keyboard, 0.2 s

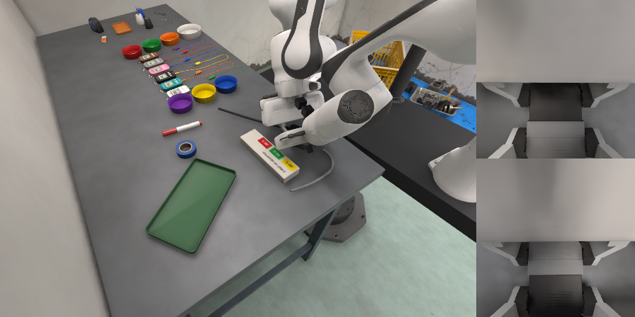R 163 558 571, 16 83 -53, -95 0 -30, 46. L 176 558 530, -16 85 51, 95 0 30, 50. Camera 577, -3 77 63, 100 4 0

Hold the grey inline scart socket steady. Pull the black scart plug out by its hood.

R> a1 w4 x10 L> x10
